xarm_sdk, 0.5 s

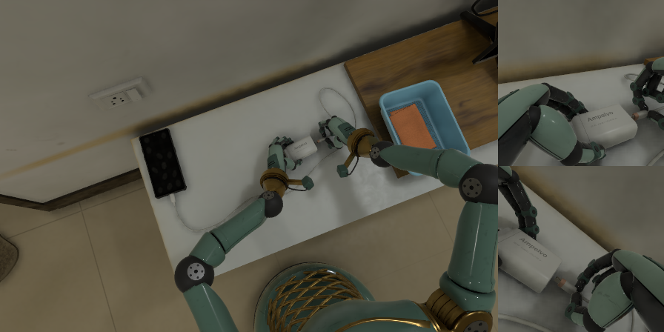R 497 -172 8, 9 20 -97, 99 3 10, 0, tips 15 30 91, 18 44 92, 5 38 53. L 489 -79 17, 9 -66 -74, -99 -12 -1, 38, tips 13 -12 105, 20 -61 105, 4 -62 105. Camera 306 102 917, 20 -7 -98, -36 -93 -1
right.set_servo_cartesian([497.2, -171.8, 7.9, 174.2, -11.5, 93.0])
right.set_gripper_position(0)
right.move_thumb(15.3, 30.0, 90.6)
right.move_index(17.6, 43.8, 92.1)
right.move_middle(5.5, 37.9, 52.9)
left.set_servo_cartesian([489.3, -78.8, 16.8, -179.5, -42.0, -83.3])
left.set_gripper_position(396)
left.move_thumb(13.3, -11.7, 104.5)
left.move_index(19.5, -61.5, 105.2)
left.move_middle(3.7, -62.3, 105.0)

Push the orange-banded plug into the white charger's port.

right.set_servo_cartesian([498.8, -169.4, 7.2, 174.3, -11.6, 93.5])
right.move_thumb(17.0, 39.1, 85.5)
right.move_index(17.2, 35.3, 86.5)
right.move_middle(5.5, 37.8, 53.4)
left.set_servo_cartesian([488.8, -79.5, 14.9, -179.8, -42.0, -83.2])
left.set_gripper_position(233)
left.move_thumb(17.7, -52.7, 89.5)
left.move_index(17.0, -36.0, 96.0)
left.move_middle(3.4, -49.3, 101.1)
